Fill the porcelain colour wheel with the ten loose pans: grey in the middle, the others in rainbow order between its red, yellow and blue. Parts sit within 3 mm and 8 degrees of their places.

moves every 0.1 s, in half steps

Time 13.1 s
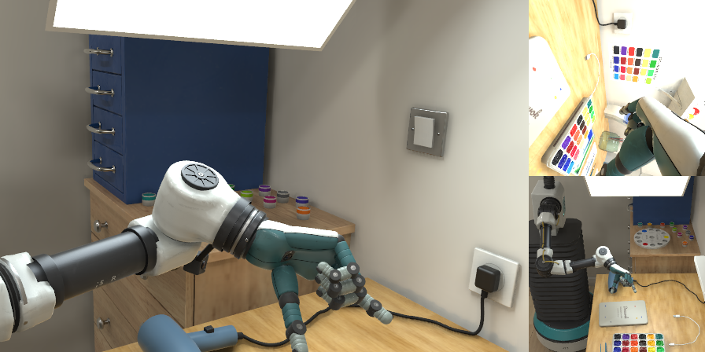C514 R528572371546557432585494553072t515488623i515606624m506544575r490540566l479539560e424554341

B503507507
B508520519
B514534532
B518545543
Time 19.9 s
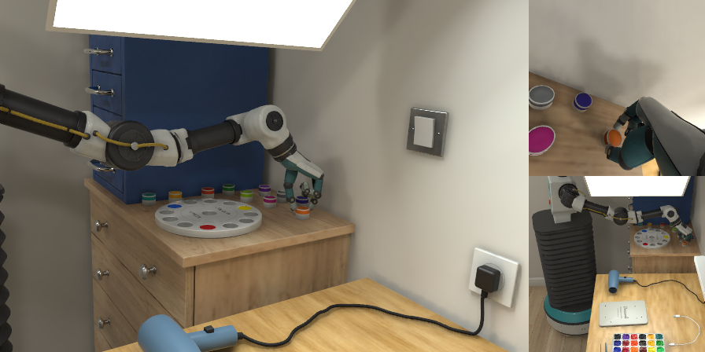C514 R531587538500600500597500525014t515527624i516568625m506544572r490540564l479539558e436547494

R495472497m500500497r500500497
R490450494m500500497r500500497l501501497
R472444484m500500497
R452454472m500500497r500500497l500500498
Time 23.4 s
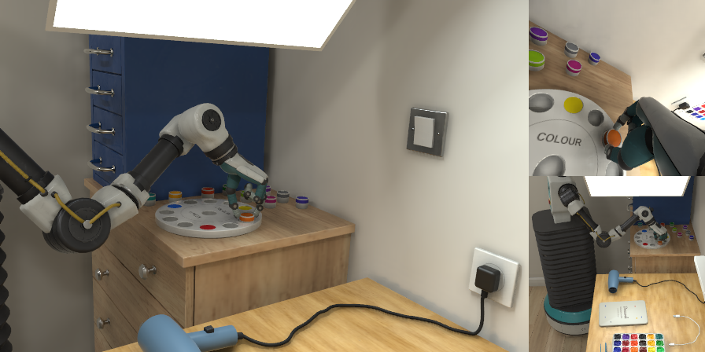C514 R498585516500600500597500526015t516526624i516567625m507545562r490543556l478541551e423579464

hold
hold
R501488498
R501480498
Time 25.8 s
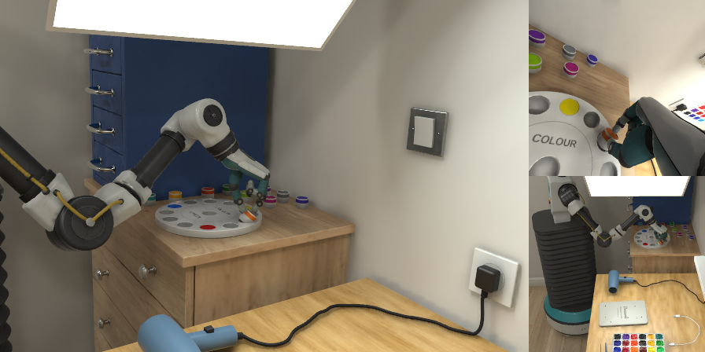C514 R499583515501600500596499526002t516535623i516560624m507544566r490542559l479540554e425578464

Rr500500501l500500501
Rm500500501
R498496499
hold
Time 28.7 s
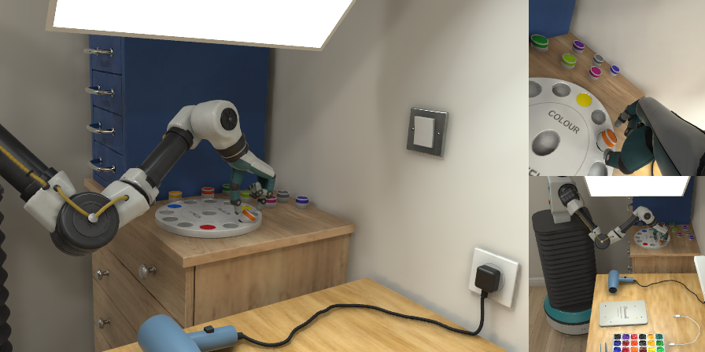C514 R500582515497600501578501562025t515519624i515574625m506544574r490540566l479539560e431574453

R499494502504458505500
R498496499502458504500
R498494499502458504500
R500494500502458504500
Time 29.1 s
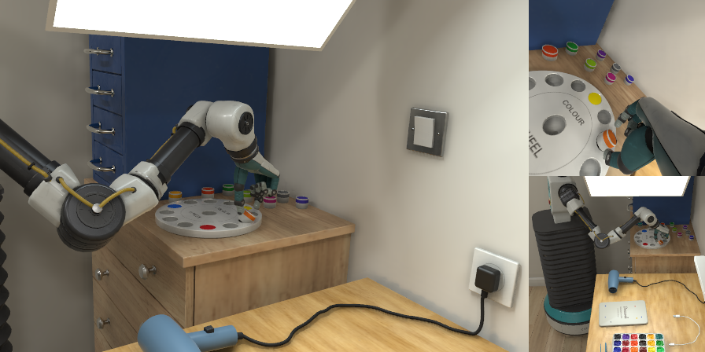C514 R500582515494600502557502582025t515519624i515574625m506544574r490540566l479539560e435569447

R500494500502458504500
R499496502502458504500
R499496502500458504500
R499498502500458504500
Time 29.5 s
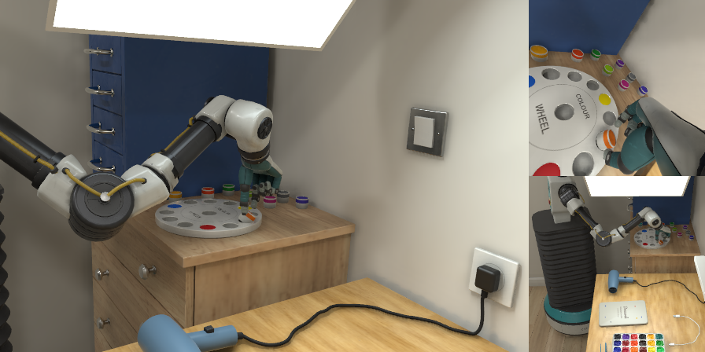C514 R500582515491600500535503594025t515519624i515574625m506544574r490540566l479539560e439564448

R498496503500458504500
R499498502501458503500
R497498501500458504500
R497498501498458503500
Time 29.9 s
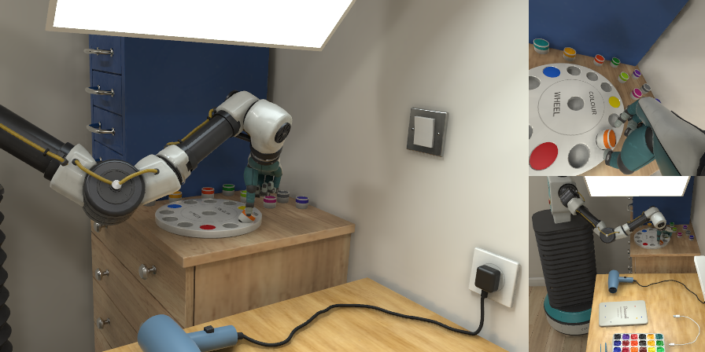C514 R500582516488599497504504600025t515519624i515574625m506544574r490540566l479539560e442560455

R498498503498460503500
R499498502498460503500
R497498501498464503500
R497496501499476502500
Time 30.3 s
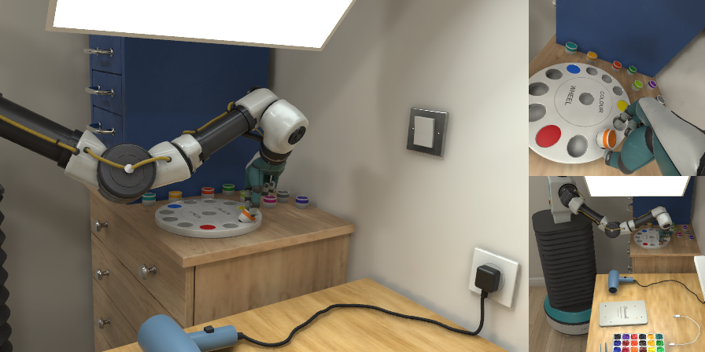C514 R500583516487599492478505597025t515519624i515574625m506544574r490540566l479539560e445554464

hold
hold
hold
R497502498
R498508496
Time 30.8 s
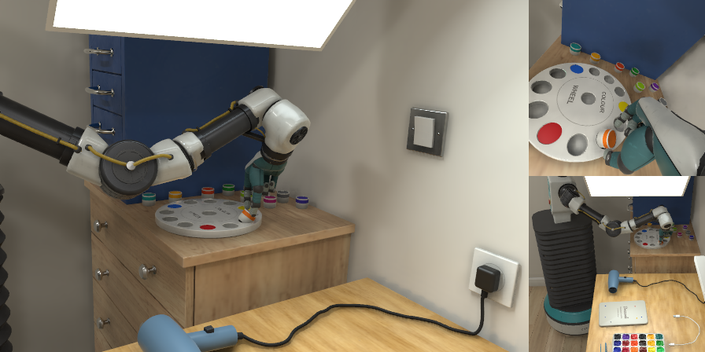C514 R500583516487599492476505597025t515519624i515574625m506544574r490540566l479539560e445553466

R498512496t500505500i500496500m500500499
R498508496t500503500i500497500m500500501
R497504498t500505500i500495500m500500499
Rt501500500i500499500m500500501
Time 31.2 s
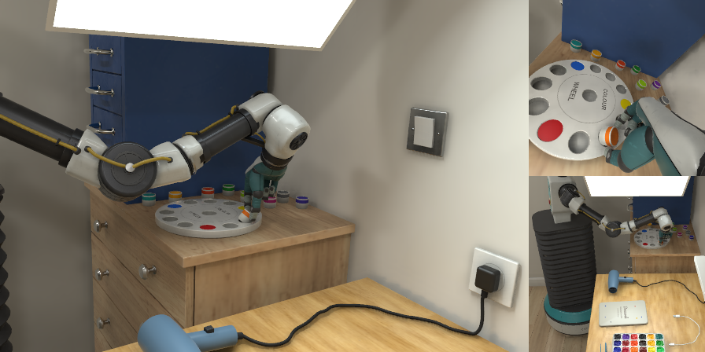C514 R500585516487599492476505597019t515523624i515571625m506543574r490540566l479539560e445554466

Rt500499500
Rt500503500i500495500
Ri500495500
Ri500495500
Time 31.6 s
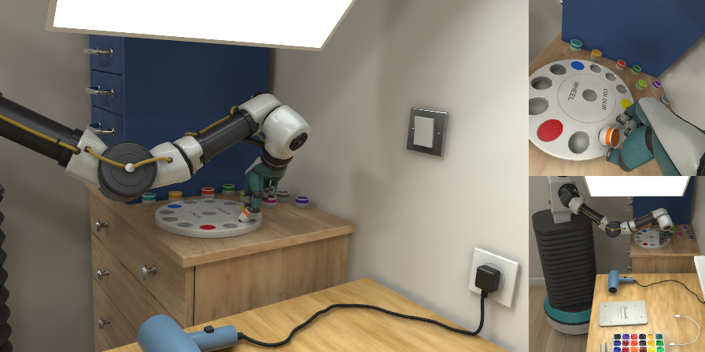C514 R500586516487599492476505597017t515524624i515569626m506543574r490540566l479539560e445554466

Ri500496499
Rt501508498i501491497m500500498r500500498l500500498
Rt501513497i502486496m500500497r500500497l500500497
R496494500t501514496m500500497
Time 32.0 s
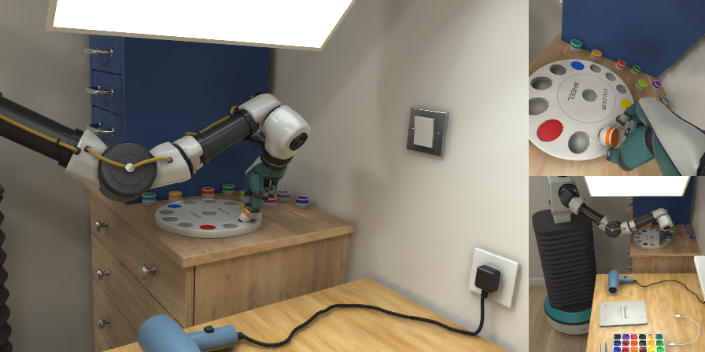C514 R500586516487599492476505597015t515525624i515567625m506543573r490540564l479539558e445554466

R496490500m500500497r500500497l501501497
R497486498500500496500m500500497r500500497
R495486497504500486500t501513497i502486496m500500497l501501498
R490488497508500475500m500500497r500500497l500500498
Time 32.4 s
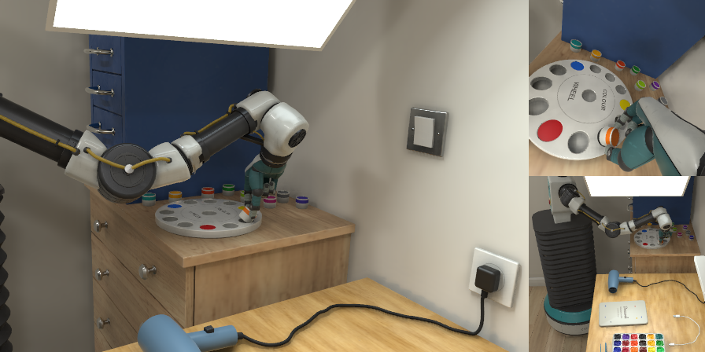C514 R501584516491599493476505597015t515526624i516568625m506543569r491540561l479540555e444555464

R486488496510500467500
R486488496512500463500m500500497r499501497l500500498
R486490496512500463500
R486494496512500463500m500500497l500501498
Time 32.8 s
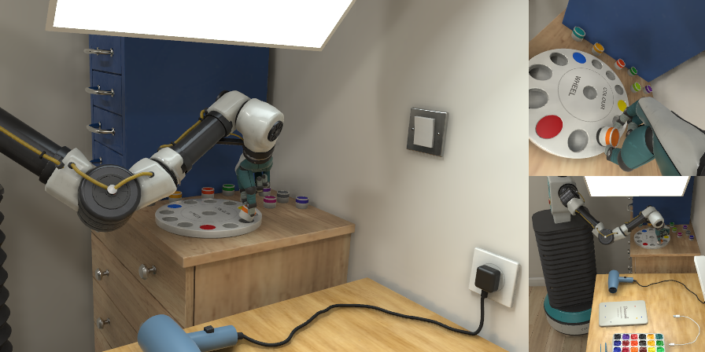C514 R499583515514599500477503597015t515526624i516567625m506544565r490541557l479540552e441562450

R486496496511500462500
R486498496511500462500i501487497m500501498r500501499l500501499
R488500497512500463500
R488500497511500465500
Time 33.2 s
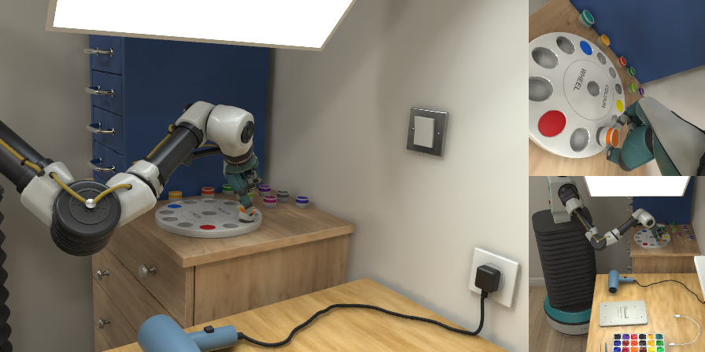C514 R498583515539592508478501598015t515526624i516567625m506544563r490542556l478541551e436566435

R491498499508500479500m500501500r500502499
R494498499503500490500
hold
R497498501
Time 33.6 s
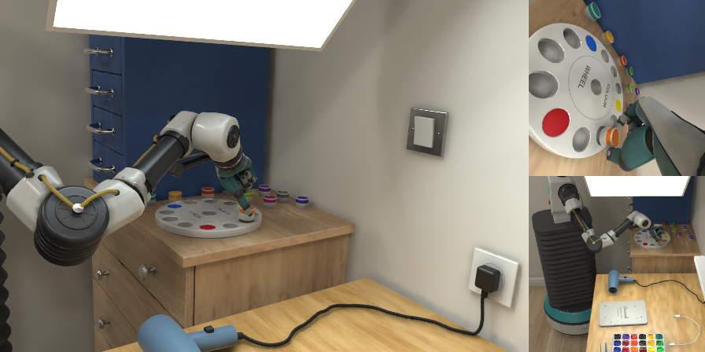C514 R498583515547587511478500598016t515526624i515567625m506545563r490543556l478541551e434566430

hold
hold
R496496500502500497500
R493498500506500490500
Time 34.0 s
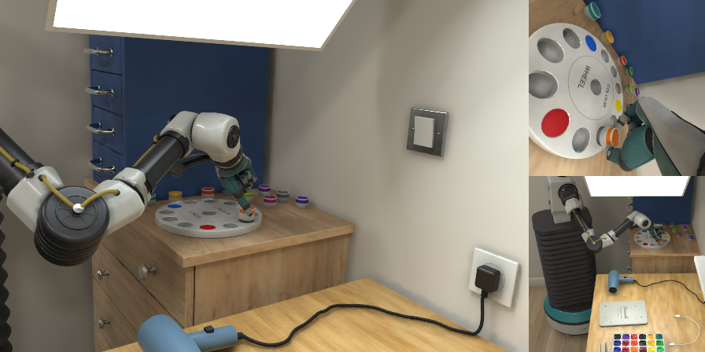C514 R498583515548587511478500598016t515526624i515567625m506545563r490543556l478541551e434566430

R491502499507500488500
R493504500505498491500
R496506500
R497508501
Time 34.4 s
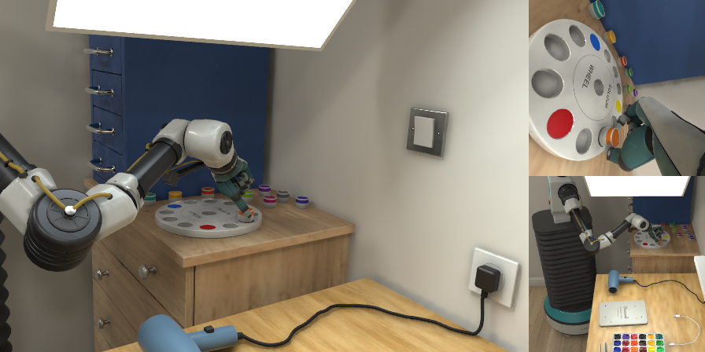C514 R497584515553584514477497597016t515526624i515567625m506545563r490543556l478541551e432567426

R497510501
R497510501
hold
R497500501
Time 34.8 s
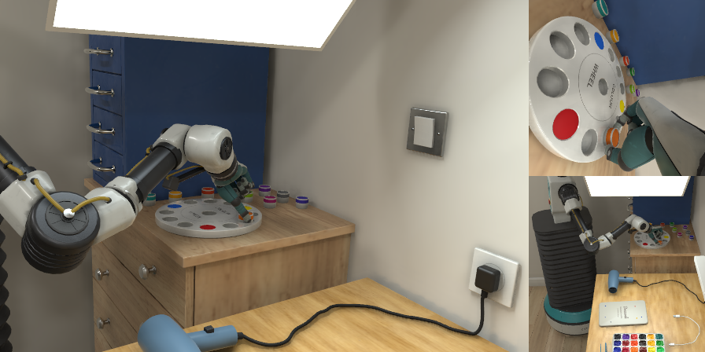C514 R497586515552584515477497597016t515526624i515567625m506545563r490543556l478541551e431568426

hold
hold
hold
hold
hold
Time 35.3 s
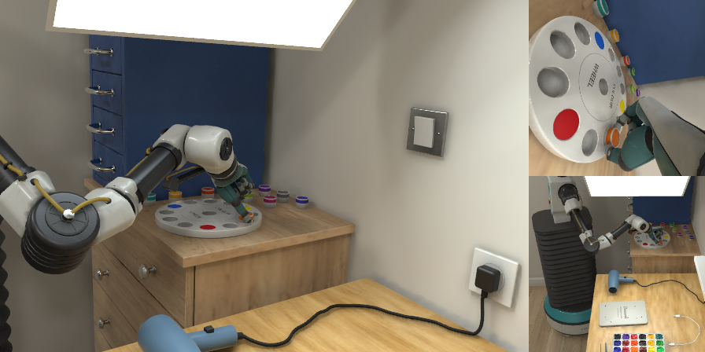C514 R497586515552584514477497597016t515526624i515567625m506545563r490543556l478541551e431568426

R498494499
R500494500
hold
hold
hold
